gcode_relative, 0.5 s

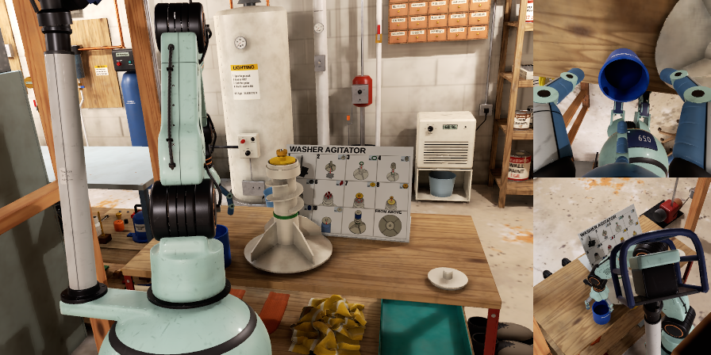R 337 123 876, -1 -1 -100, -36 -93 1, 117, tips 0 -67 147, 58 33 147, -58 34 147. Base. Camera -771 -386 1409, 90 26 -33, 26 -96 -7

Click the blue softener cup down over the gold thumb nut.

G91 G1 X-0.3 Y-2.2 Z-26.5 A0.0 B0.0 C0.0 S117.4
